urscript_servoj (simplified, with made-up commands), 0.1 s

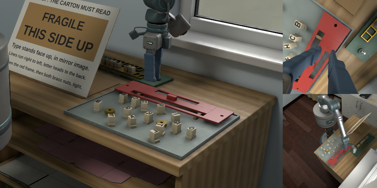R joints 5 57 89 1 33 52, 641 -47 70, 1 1 -100, 84 54 2, 26. Torso joints 349. Base. Camera -241 -1151 576, 56 74 -37, 81 -58 6
servoj([0.0801, 1.0016, 1.5484, 0.0164, 0.5744, 0.9019])
rq_move(182)
set_torso([0.349])
set_base([0.000, 0.000, 0.0000])

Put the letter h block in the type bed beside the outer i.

servoj([0.1697, 0.9459, 1.6961, 0.0062, 0.4901, 0.6333])
